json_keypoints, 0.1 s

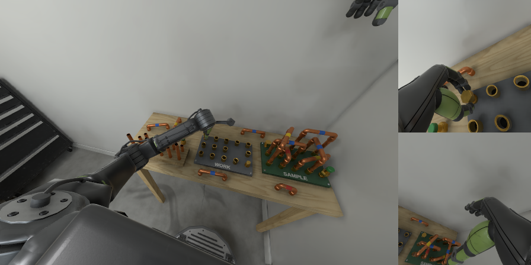R 551 -182 522, 0 0 -100, 100 -4 0, 96, tips 15 -12 123, 21 106 124, 4 106 125, -13 107 122, -28 104 102. L 551 139 38, 0 0 -100, -95 -31 0, 25, tips 15 -26 124, 24 -65 125, 6 -66 125, -10 -40 66, -21 -39 60. Base. Camera 99 25 558, 64 22 -74, 32 -95 0
{"right": {"points": [551.6, -181.6, 642.1, 493.1, -179.7, 522.3, 609.1, -184.0, 521.8], "thumb": [15.0, -12.0, 123.1], "index": [21.1, 105.6, 124.2], "middle": [4.0, 106.3, 125.3], "ring": [-12.5, 106.7, 121.6], "little": [-28.1, 104.4, 102.2]}, "left": {"points": [550.7, 138.6, 157.6, 529.6, 132.2, 37.6, 572.1, 145.8, 37.7], "thumb": [14.9, -25.7, 124.4], "index": [23.6, -64.9, 125.5], "middle": [5.9, -65.8, 125.2], "ring": [-9.7, -40.0, 65.9], "little": [-21.4, -39.1, 59.5]}, "base": [0.0, 0.0, 0.000]}

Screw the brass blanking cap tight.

{"right": {"points": [551.9, -181.2, 642.0, 493.3, -179.5, 522.3, 609.3, -183.8, 521.7]}, "left": {"points": [551.5, 139.3, 157.4, 538.0, 135.3, 37.3, 565.3, 144.1, 37.4], "thumb": [15.4, -29.5, 123.4], "index": [23.5, -61.4, 125.4], "middle": [5.9, -62.3, 125.1], "ring": [-9.7, -40.0, 66.1], "little": [-21.2, -39.2, 59.9]}, "base": [0.0, -0.1, 0.000]}
